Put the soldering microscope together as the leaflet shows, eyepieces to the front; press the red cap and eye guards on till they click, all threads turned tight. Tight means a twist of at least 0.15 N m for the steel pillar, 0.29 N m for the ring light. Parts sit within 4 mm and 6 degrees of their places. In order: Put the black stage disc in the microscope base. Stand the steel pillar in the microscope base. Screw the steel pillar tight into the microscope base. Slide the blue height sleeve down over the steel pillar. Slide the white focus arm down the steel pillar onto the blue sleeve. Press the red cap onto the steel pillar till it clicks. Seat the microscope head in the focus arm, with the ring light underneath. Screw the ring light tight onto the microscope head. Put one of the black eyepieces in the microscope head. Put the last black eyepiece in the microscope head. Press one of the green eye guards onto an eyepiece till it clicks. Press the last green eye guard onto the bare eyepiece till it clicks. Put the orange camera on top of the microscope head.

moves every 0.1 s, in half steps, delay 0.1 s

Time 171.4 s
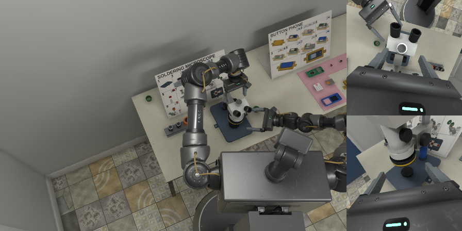C564 R584894431411538525526498596106e689827393 L560850441514595471409501458074e509764419

L375528483499456492500
L373550483498456490500e333546468
L379566483497456488500e346556456
L387572482498458490500
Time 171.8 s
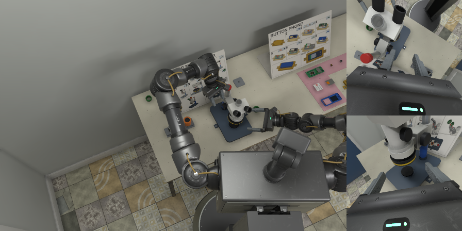C564 R584894431411539525526498597106e690827393 L536856438528593477425506434047e477768415

L387578482495458489500
L386578484495460489500
L386582484494462487500
L386582484493462488500
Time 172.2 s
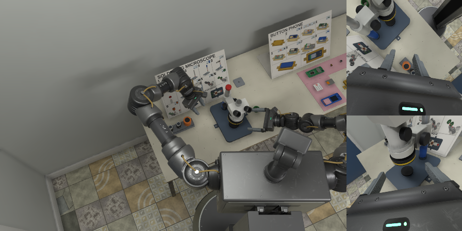C564 R584894431411538525526498596106e690827393 L514871435540590484447509415047e451781403

L388582483493462488500e426554430
L389580485492462486500e438550433
L391580484490462487500e452548440
L388582483489462485500e462550447
